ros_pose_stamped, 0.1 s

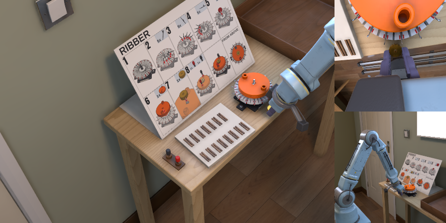R 507 19 787, 36 1 -93, 2 -100 0, 23. Camera 4 796 1887, 51 -40 -77, -69 -72 -8
pose: {position: {x: 0.5067, y: 0.0194, z: 0.7874}, orientation: {x: -0.983, y: -0.008, z: -0.183, w: 0.002}}
gripper: {position: 0.0234}

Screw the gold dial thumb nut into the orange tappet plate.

pose: {position: {x: 0.4994, y: 0.0204, z: 0.8131}, orientation: {x: -0.981, y: -0.059, z: -0.183, w: 0.011}}
gripper: {position: 0.0000}
